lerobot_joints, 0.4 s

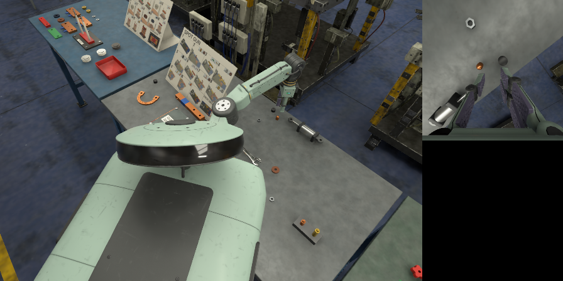R joints -6 96 76 51 -86 -105 31, 856 -222 61, 0 1 -100, 97 25 0, 31. Torso joints 613. Base. Camera -161 -156 1005, 59 17 -79, 28 -96 0
{"j1.pos": -5.7, "j2.pos": 96.5, "j3.pos": 76.5, "j4.pos": 50.6, "j5.pos": -86.3, "j6.pos": -104.8, "j7.pos": 30.5, "grip.pos": 26, "t1.pos": 613.2, "forward.pos": 0.0, "left.pos": 0.0, "turn_left.pos": 0.0}

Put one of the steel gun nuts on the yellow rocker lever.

{"j1.pos": -5.7, "j2.pos": 96.5, "j3.pos": 76.5, "j4.pos": 50.6, "j5.pos": -86.3, "j6.pos": -104.8, "j7.pos": 30.5, "grip.pos": 26, "t1.pos": 613.2, "forward.pos": -43.2, "left.pos": 55.2, "turn_left.pos": 0.0}
